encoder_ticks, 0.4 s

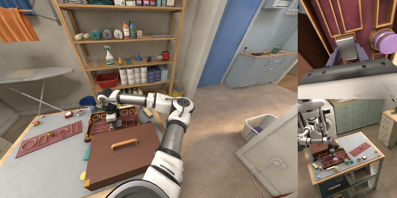R joints 46 93 -88 113 -87 90 -23, 689 82 48, 0 1 -100, 100 0 0, 49. Torso joints 615. Base. Camera 253 -22 568, 76 -20 -62, -26 -97 0
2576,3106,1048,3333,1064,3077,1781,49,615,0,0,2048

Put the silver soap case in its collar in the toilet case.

2576,3103,1044,3334,1060,3074,1782,64,615,0,0,2048
